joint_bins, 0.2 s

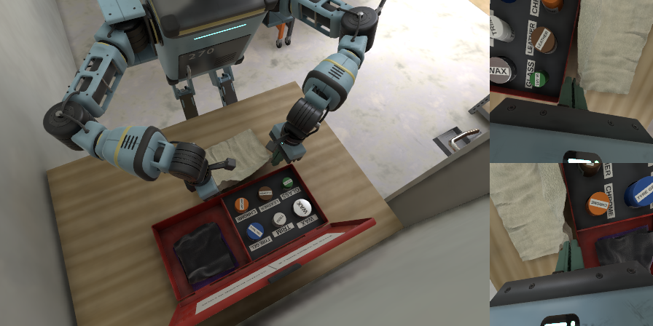R joints 111 44 -81 94 -86 85 -41, 549 -204 938, 2 22 -98, 100 0 2, 2. L joints 128 17 -106 84 108 -65 -28, 547 10 936, 1 -25 -97, -100 0 -1, 2. Torso joints 404. Base. Camera 838 -279 1690, -38 24 -89, 44 90 5

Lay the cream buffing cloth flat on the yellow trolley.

127 136 128 143 124 125 136 6 133 134 123 150 117 139 147 0 128 128 128 128
